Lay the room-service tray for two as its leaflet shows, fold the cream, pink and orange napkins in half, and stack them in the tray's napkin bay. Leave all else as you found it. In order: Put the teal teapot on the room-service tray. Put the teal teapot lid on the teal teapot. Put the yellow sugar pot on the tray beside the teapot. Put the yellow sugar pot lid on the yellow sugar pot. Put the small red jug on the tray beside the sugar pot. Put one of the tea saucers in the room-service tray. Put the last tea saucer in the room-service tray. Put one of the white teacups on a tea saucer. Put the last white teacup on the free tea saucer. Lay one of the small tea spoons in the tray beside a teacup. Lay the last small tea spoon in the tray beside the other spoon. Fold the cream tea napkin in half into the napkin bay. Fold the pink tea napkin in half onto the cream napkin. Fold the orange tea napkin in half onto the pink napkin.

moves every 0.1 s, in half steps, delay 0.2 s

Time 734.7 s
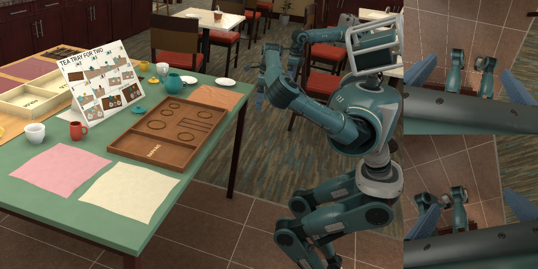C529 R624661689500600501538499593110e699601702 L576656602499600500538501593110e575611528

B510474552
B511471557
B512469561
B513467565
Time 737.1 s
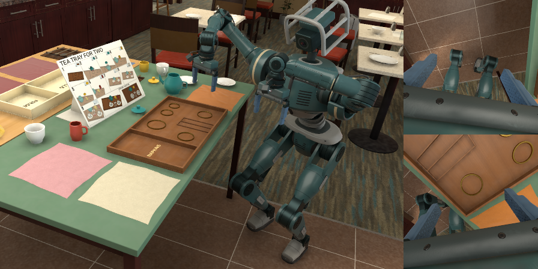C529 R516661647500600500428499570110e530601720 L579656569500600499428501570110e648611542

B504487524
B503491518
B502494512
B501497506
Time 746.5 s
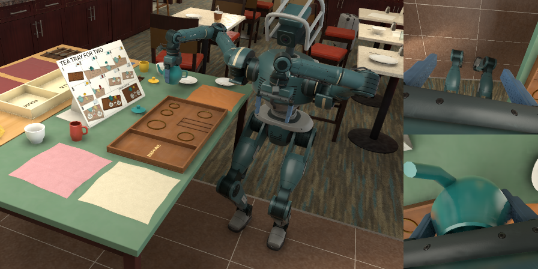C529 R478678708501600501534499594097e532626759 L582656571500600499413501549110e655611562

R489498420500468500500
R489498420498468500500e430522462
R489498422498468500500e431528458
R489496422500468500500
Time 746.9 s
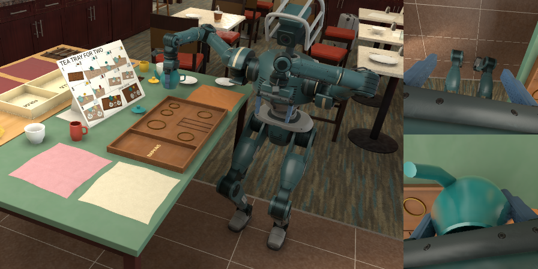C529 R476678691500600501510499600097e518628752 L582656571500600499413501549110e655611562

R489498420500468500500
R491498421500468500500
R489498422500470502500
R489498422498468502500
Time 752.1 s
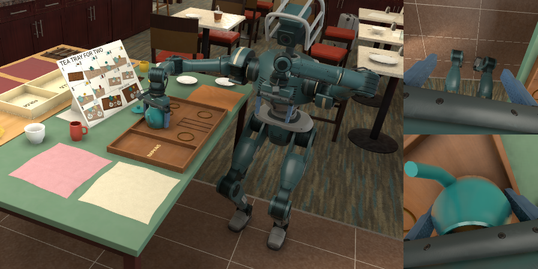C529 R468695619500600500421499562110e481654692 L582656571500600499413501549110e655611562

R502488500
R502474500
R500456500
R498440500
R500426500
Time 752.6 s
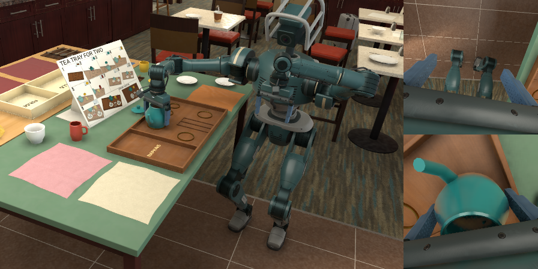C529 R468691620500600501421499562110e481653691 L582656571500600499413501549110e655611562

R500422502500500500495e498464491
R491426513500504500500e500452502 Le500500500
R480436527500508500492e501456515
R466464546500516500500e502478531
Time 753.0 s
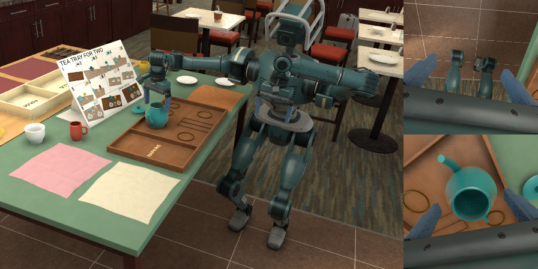C529 R467675620499600500421499562105e481648689 L582656571500600499413501549110e655611562

R457490561500522500492e503494545
R452500566500524500500
R452500566500524500492
R452500566500524500500
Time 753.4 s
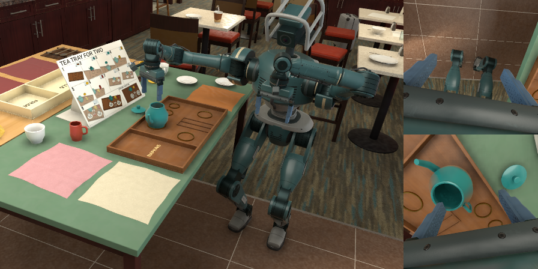C529 R458668632500600500432500573092e481642698 L582656571500600499413501549110e655611562

R452502566500522500492
R455510564500522500500
R458522557500522500492
R473540535500514500500
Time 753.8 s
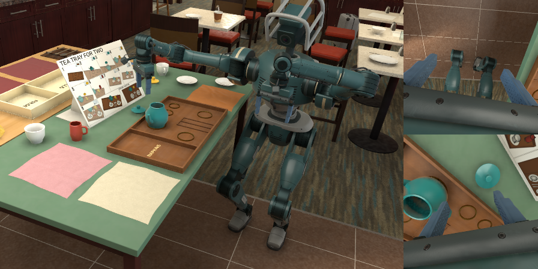C529 R448669647500600500446500584075e483643707 L582656571500600499413501549110e655611562

R489554514500504500492
R497548504
R500532500500500500492
R500516500
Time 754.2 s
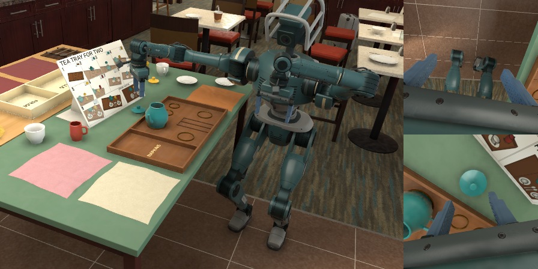C529 R444679652500600500451500587059e484645711 L582656571500600499413501549110e655611562

R500504500500500500495
hold
hold
hold
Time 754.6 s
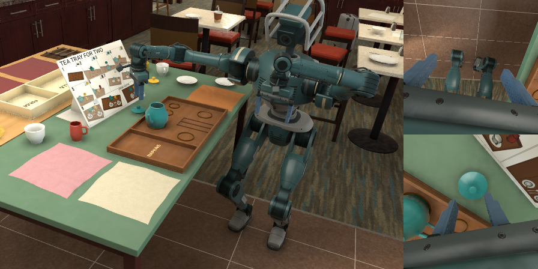C529 R444681652500600500451500587046e484645712 L582656571500600499413501549110e655611562

R500506500
R498514500500500500494
R496524501
R493532503500500502495
R493540503
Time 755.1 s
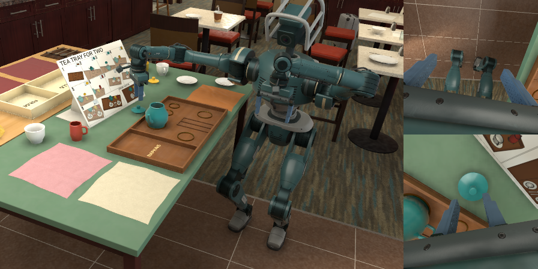C529 R444683652500600500451500587040e484645712 L582656571500600499413501549110e655611562

R495542503
R496540501
R498536502500500500497
R500526500
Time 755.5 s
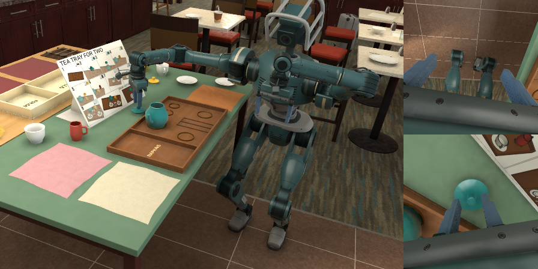C529 R442692652499600500451500587035e485647714 L582656571500600499413501549110e655611562

R500516500
R500508500
hold
hold
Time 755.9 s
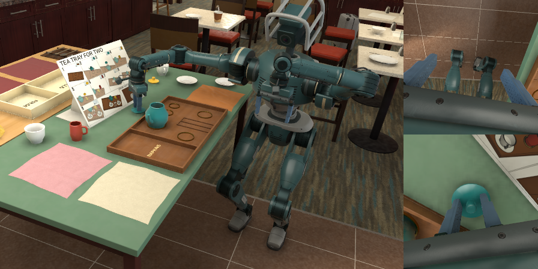C529 R442696652499600500451500587032e485647714 L582656571500600499413501549110e655611562

R500504500500500500496
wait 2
R500504500502500498496
hold
R500506500500500500496
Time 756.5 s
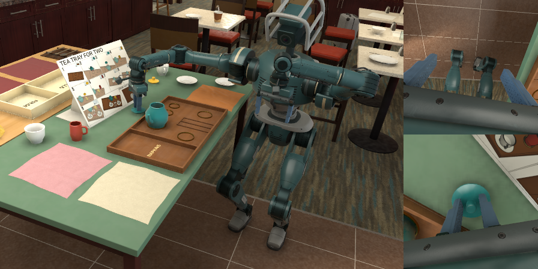C529 R442696652499600499451500587029e485647714 L582656571500600499413501549110e655611562

hold
R500506500500500500496
hold
R500506500500500498496
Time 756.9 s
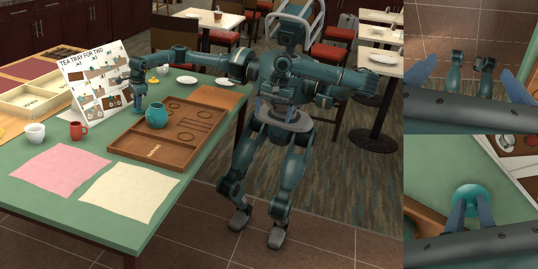C529 R442696652499600500451500587022e485647714 L582656571500600499413501549110e655611562

hold
R500506500500500500496
hold
hold
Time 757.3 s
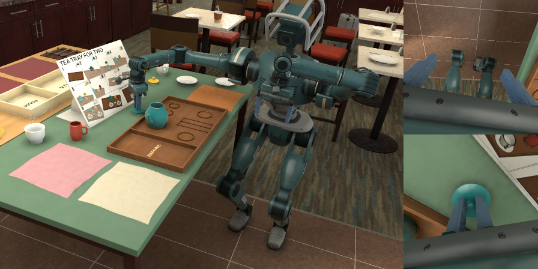C529 R442696652500600500451500587017e485647714 L582656571500600499413501549110e655611562

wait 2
R500498500
R500486500
R502464498
R503446496
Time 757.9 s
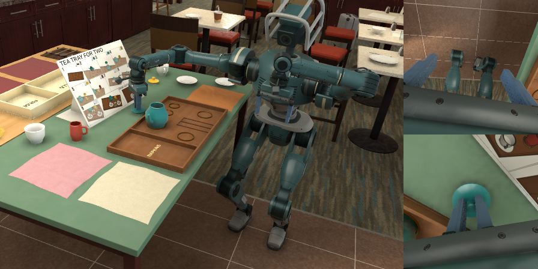C529 R442695652499600500451500587016e485647714 L582656571500600499413501549110e655611562

R503436495502500498500
R503432495
R505430495
R505430495
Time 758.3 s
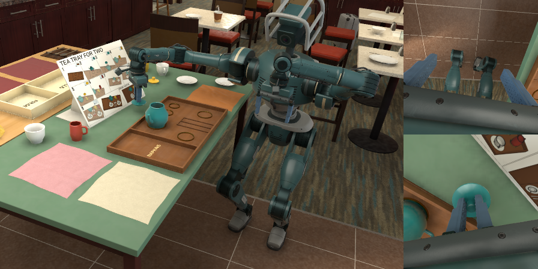C529 R443683651500600500451500587016e484646712 L582656571500600499413501549110e655611562

R511434488e495480475
R517440477e493478472
R525454464500494500500e495478473
R534470454500490500500e497480475
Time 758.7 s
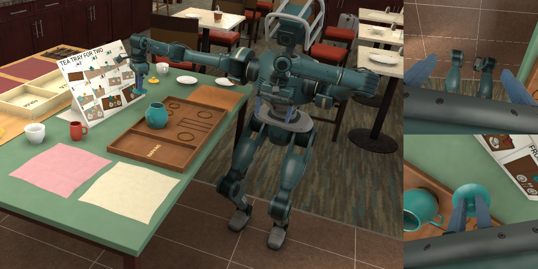C529 R445667648500600500451500587016e483642706 L582655571500600499413501549110e655611562

R539484449500488500500e496488471
R542496445500490498500e496490469
R542500445500490498500e495494464
R542500445500490500500e496496467
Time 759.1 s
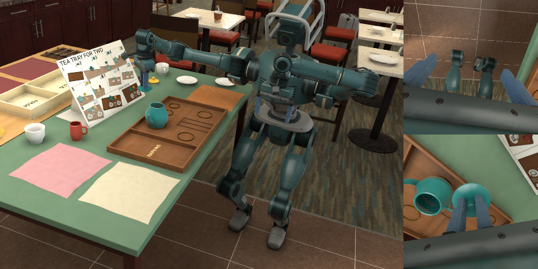C529 R452663639500600500445500584016e482639701 L582656571500600499413501549110e655611562

R542502445500488500500e497492465
R542502445500488500500e500486469
R539506449500490500500
R531510457500492500500
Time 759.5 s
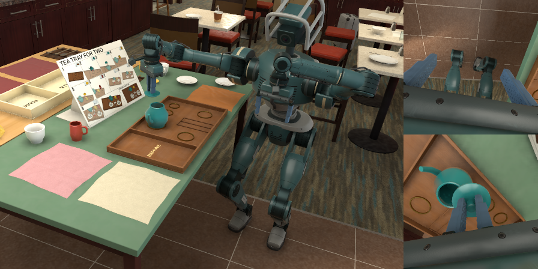C529 R463663625500600501438499578016e481637692 L582656571500600499413501549110e655611562

R520516473
R506518491
R500512500498500500500
hold
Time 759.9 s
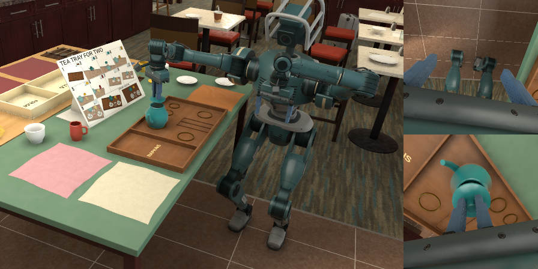C529 R468666619500600501435499576016e481636688 L582656571500600499413501549110e655611562

hold
hold
R498502500
R498508500
R498510500
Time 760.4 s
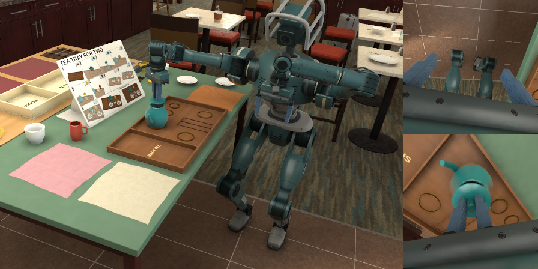C529 R467667619500600500435500576016e481637688 L582656571500600499413501549110e655611562

R498510500
R498510500
R500510500
R500508500
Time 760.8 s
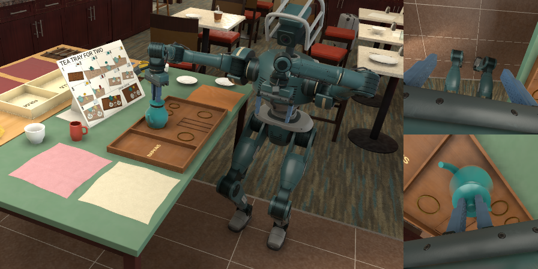C529 R467669619500600500435500576016e481638688 L582656571500600499413501549110e655611562

R500506500
R500506500
R500508500
R500508500
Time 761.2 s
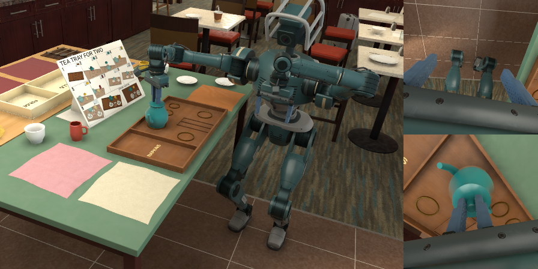C529 R467671619500600500435500576016e481638689 L582656571500600499413501549110e655611562

R500506500
R500504500
R500504500
R500504500
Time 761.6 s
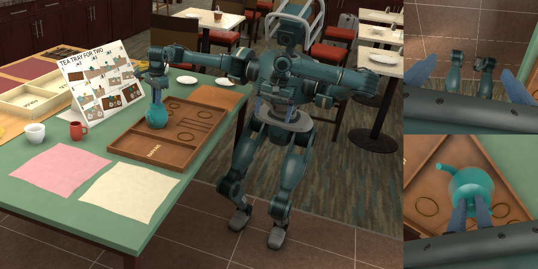C529 R467672619500600500435500576016e481639689 L582656571500600499413501549110e655611562

R500506500
R500500500
hold
hold
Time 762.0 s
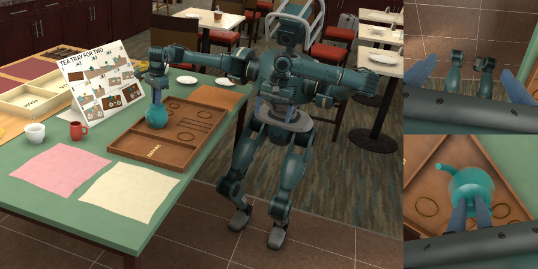C529 R467672619500600500435500576016e481639689 L582655571500600499413501549110e655611562

hold
hold
hold
R500500500500500500524
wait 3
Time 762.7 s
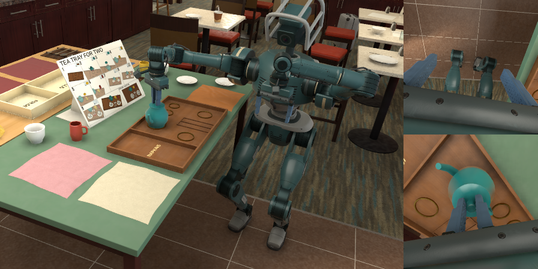C529 R467672619500600500435500576022e481639689 L582656571500600499413501549110e655611562

hold
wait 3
R500498500 L500498500
R500488500e500488500 L500488500e500488500
R500472500e500472500 L500472500e500472500
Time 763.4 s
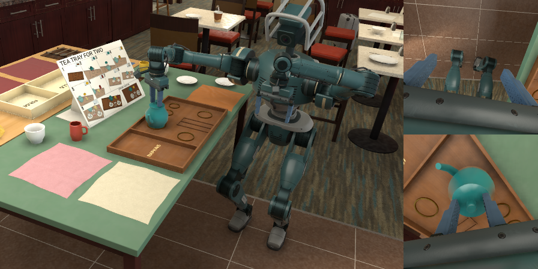C529 R467672619500600500435500576040e481639689 L582656571500600499413501549110e655611562

R500458500e500460498 L500458500e500460500
R500450500e500456498 L500450500e500456502
R500452500e500458498 L500452500e500458502
R500460500e500462498 L500460500e500462500
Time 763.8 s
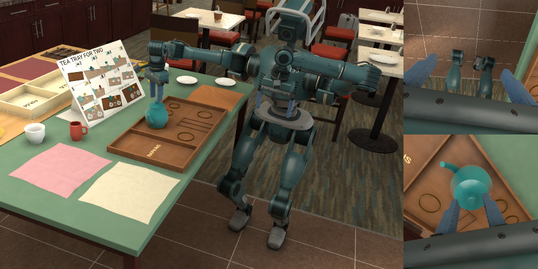C529 R467665619500600500435500576040e481634689 L582648571500600499413501549110e655606562

R500464500e500462500 L500462500e500462500
R500470500e500464502 L500470500e500464498
R500484500e500474502 L500484500e501474496
hold
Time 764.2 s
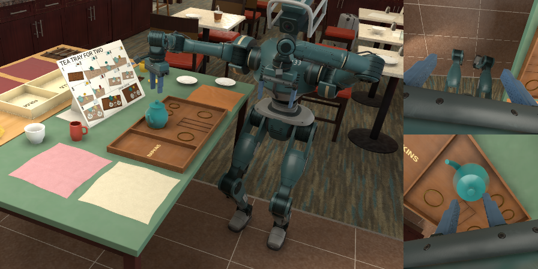C529 R467656619500600500435500576040e481625689 L582639571500600499413501549110e655597563

R500500500
hold
hold
R500500512500504500500
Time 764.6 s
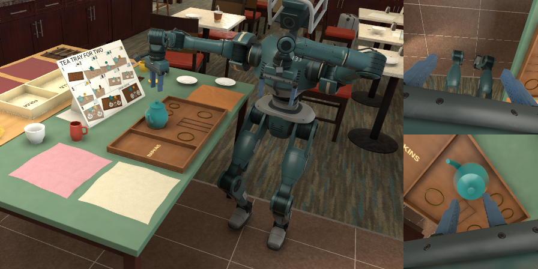C529 R467655619500600500435500576040e481622689 L582638571500600499413501549110e655593562

R496502528500508502505
R494504552499512504500
R492504570499518504508
R492506582499522504500
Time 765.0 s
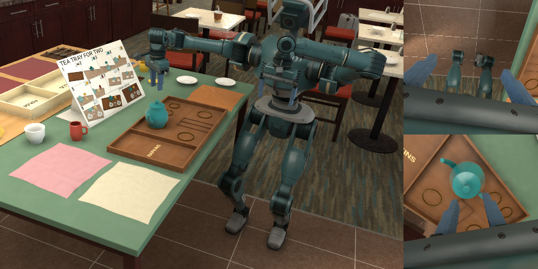C529 R466655625499600500439499579045e481623695 L582638571500600499413501549110e655593562

R492508590499522506505
R491508594499522506500
R490506592499524504504
R490506592499524504500
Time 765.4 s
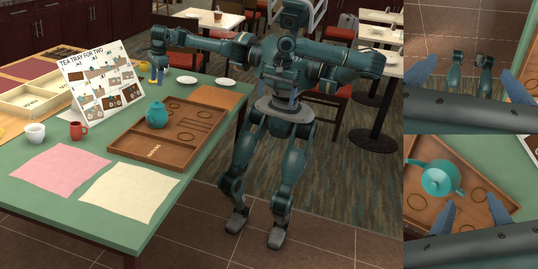C529 R464657645494600499453498588054e485625714 L582638571500600499413501549110e655593562

R492506592499524506504
R492506592499524506500
R489506594499522504504e546516568
R489508594499522504500e549518561
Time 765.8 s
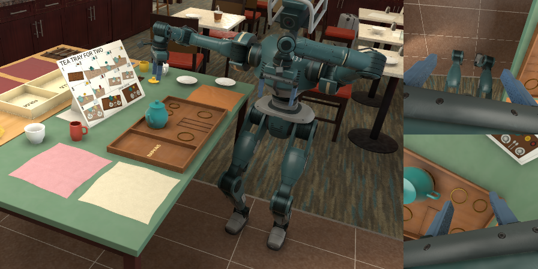C529 R462658665490600499471498596062e493627731 L582638571500600499413501549110e655593562

R490508592499524506504e553516560
R492506592499524506500e556498558
R492508592499524504505e562480559
R490508592499524504500e567468554 Le500498500
